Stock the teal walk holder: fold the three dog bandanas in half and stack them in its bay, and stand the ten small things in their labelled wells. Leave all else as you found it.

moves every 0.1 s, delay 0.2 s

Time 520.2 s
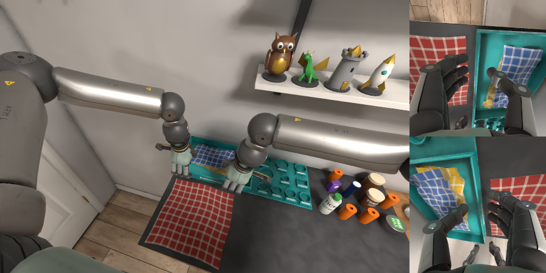C545 R529644335493596526467522408032t500474645i523524646m500524647r477524646e599559289 L485644350505599514530485594031t500525645i523476647m500476646r477475647e417542326

R490501471492499497500e480477506 L488501472495500501500
R489502471493499498500e485485504 L487502471496500501500
R490503472493499499500e488490503 L489503471496500502500
R491506472494500500500e491500503 L490506472496500502500
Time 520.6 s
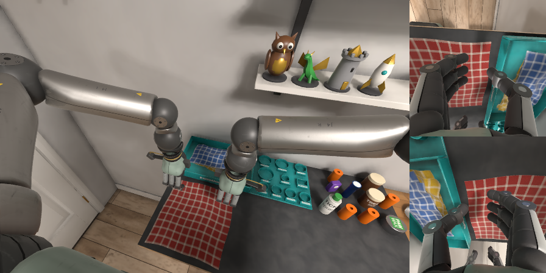C545 R524645323498599513469512406032t500474645i523524646m500524647r477524646e591549292 L479645338502600507530493595031t500525645i523476647m500476646r477475647e412543324

R491507473494500500500 L490507473496500501500
R492508476495500500500 L491508475497500501500
R493507479496500500500 L492507478497500501500
R495506483496500500500 L494505483
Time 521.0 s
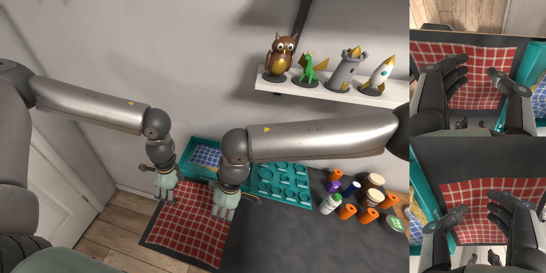C545 R520648311499600504469503405032t500474645i523524646m500524647r477524646e586548294 L474648326500600501530499595032t500525645i523476647m500476646r477475647e408545322

R497504488 L496504488498500501500
R499501494499500500500 L499502493
hold
hold
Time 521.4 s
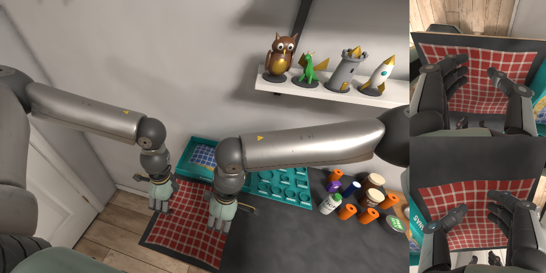C545 R518651304499600499469498405032t500474645i523524646m500524647r477524646e585551294 L471651318499600498530502595032t500525645i523476647m500476646r477475647e407547322

hold
R501501499 L501500500
R501503500 L502501500
R502505500 L503503500
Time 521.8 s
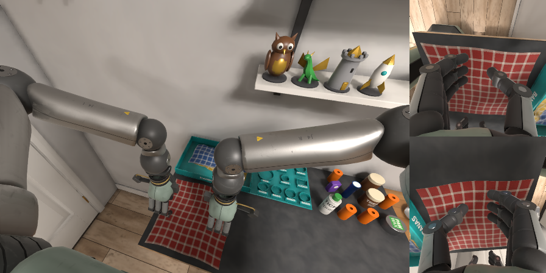C545 R517651304499600498469498405032t500474645i523524646m500524647r477524646e584551294 L471651318499600498530503595032t500525645i523476647m500476646r477475647e407547322

R503506501 L503505500501500500500
R504508501 L503507500
R503509500 L503508499
R501509500500499500500 L502508499501500499500
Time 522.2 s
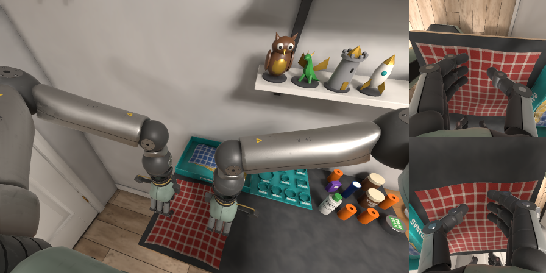C545 R518654304499600498469498405032t500474645i523524646m500524647r477524646e584552295 L472653319499600498530502595032t500525645i523476647m500476646r477475647e408548322

R501509499 L501508499
R501508499 L500507499
R500507499 L501506499
R500505499 L501504499
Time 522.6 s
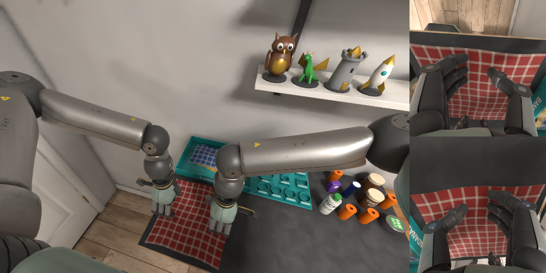C545 R519658305499600498470498405032t500474645i523524646m500524647r477524646e584555295 L472657319500600499530501595032t500525645i523476647m500476646r477475647e409550323

R501503498 L501503498
R501501498
hold
L500499499
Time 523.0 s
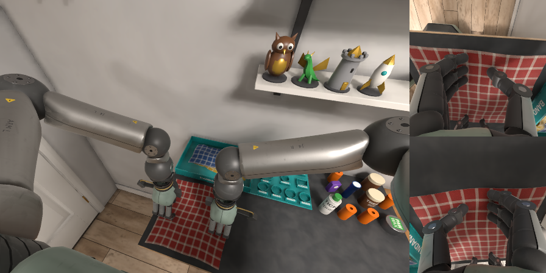C545 R519660305499600498470498405032t500474645i523524646m500524647r477524646e584557295 L473660319500600499531501595032t500525645i523476647m500476646r477475647e409552323

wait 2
R500500499 L501500499
R500501499 L501501499
R501502499 L500501499
R501502499 L500502499
R501502498 L501502499
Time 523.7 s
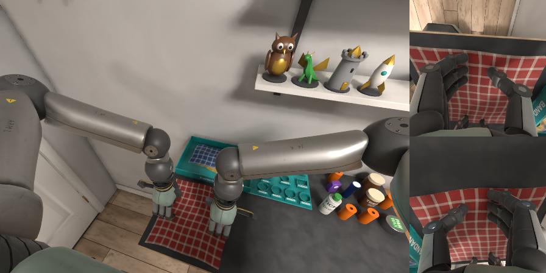C545 R519661305499600498470498405032t500474645i523524646m500524647r477524646e584557295 L473660319500600499530501595032t500525645i523476647m500476646r477475647e409552324

L501502499
Lt500501500
Rt500500501
Lr500501499
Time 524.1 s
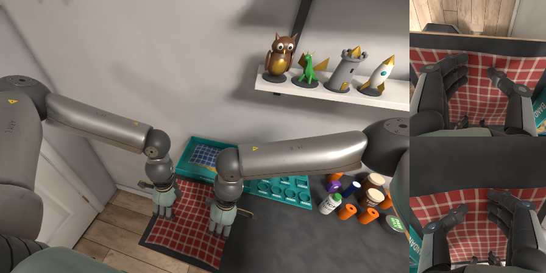C545 R519661305499600498470498405031t500474644i523524646m500524647r477524646e584557295 L472661319500600499530501595031t500525645i523476647m500476646r477475647e410553324

hold
L501502499t500502500
Lt500502501
hold
Rt500499501
Lt500503501
Li500501500
R501502499500500500500 L501501498
hold
R501502498500500499500 L501501499500500500500t500503501
hold
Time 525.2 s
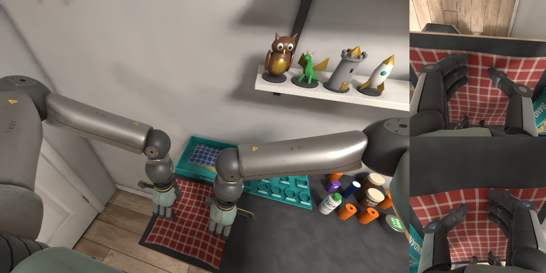C545 R519661305499600499470499405031t500475645i523524646m500524647r477524646e584557295 L472661319500600500530501595032t500525645i523476646m500476646r477476646e410553324

R501501498500500500500 Lt500504501
L501502499
R501502499
Rt500498500 Lt500504502
